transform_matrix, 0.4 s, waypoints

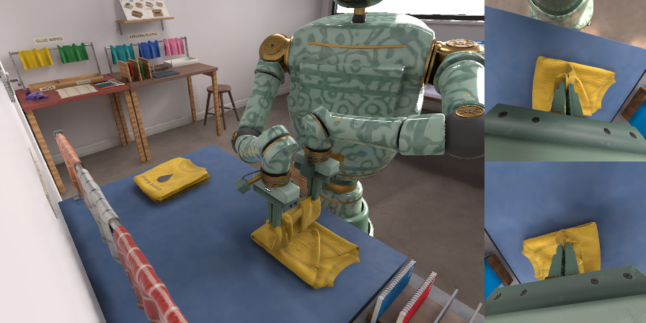R 475 -55 884, 1 0 -100, -35 -94 0, 3. L 326 -7 884, 1 0 -100, 35 94 1, 5. Base. Camera 980 178 1376, -73 -46 -50, -51 86 -4
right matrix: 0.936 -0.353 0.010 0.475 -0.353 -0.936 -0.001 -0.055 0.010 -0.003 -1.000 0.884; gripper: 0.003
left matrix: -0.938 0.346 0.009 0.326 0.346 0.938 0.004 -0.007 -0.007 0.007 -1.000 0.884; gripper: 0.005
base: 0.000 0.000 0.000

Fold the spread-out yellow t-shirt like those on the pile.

right matrix: 0.936 -0.353 0.011 0.475 -0.353 -0.936 0.001 -0.055 0.010 -0.005 -1.000 0.886; gripper: 0.000
left matrix: -0.938 0.346 0.005 0.326 0.346 0.938 0.003 -0.007 -0.004 0.005 -1.000 0.885; gripper: 0.000
